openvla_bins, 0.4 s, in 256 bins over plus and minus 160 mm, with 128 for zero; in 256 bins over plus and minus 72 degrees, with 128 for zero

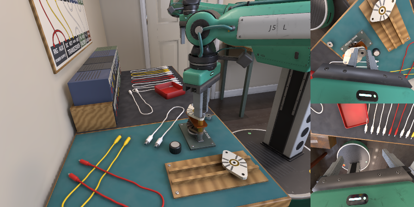R 162 -284 834, 7 89 46, -43 -39 82, 110. L 125 18 489, 8 89 45, -65 39 -65, 23. Base. Camera 359, -7 -89 -46

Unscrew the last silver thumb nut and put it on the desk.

128 128 128 128 128 128 255 128 129 128 130 146 137 89 128 128 128
